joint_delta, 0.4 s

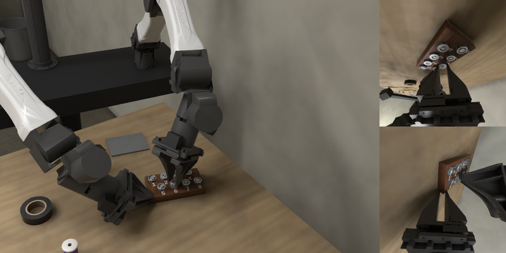R joints 27 65 62 4 60 58, 563 95 822, 35 75 -57, 11 57 81, 13. L joints 11 46 74 39 67 -44, 555 166 839, 26 -44 -86, 86 51 0, 18. Camera 1079 -138 1444, -68 42 -60, 47 88 8

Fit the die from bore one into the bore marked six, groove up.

R500500500500500500499 L500501505495502495495
